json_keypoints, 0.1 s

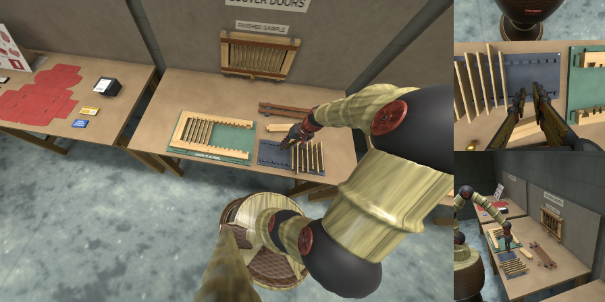R 447 -45 102, 0 13 -99, 0 99 13, 16. Base. Head 11 66. Camera 34 202 847, 40 8 -91, 19 -98 0
{"arm": {"points": [447.1, -61.0, 220.5, 447.2, -63.2, 99.2, 447.3, -27.5, 103.9]}, "base": [0.0, 0.0, 0.000], "head": [0.187, 1.150]}

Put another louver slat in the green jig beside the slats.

{"arm": {"points": [441.9, -97.4, 218.6, 442.3, -112.2, 98.1, 442.1, -75.6, 99.2]}}
